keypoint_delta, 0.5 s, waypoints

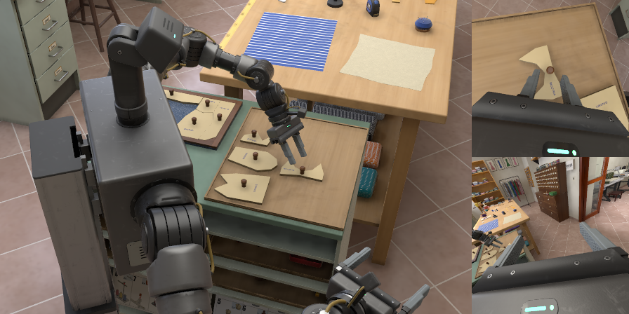R 275 839 672, 70 14 70, 71 -1 -71, 110. L 191 1216 1434, 41 81 -41, -70 0 -71, 42. Base. Camera 2087, 0 65 76, 100 0 0

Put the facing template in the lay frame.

R500500500 L517533483507500507493500493 B500500500
